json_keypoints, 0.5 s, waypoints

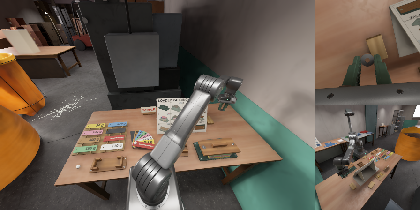R 489 -581 203, -1 2 -100, 26 97 1, 22. Base. Camera -84 -11 763, 76 -7 -64, -10 -100 0
{"arm": {"points": [490.1, -582.5, 322.6, 483.4, -600.9, 202.4, 494.3, -560.4, 202.9]}, "base": [0.0, 0.0, 0.000]}

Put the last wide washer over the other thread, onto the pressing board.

{"arm": {"points": [298.4, -578.9, 276.2, 299.9, -598.1, 156.2, 296.6, -559.5, 156.2]}, "base": [0.1, 0.0, 0.000]}
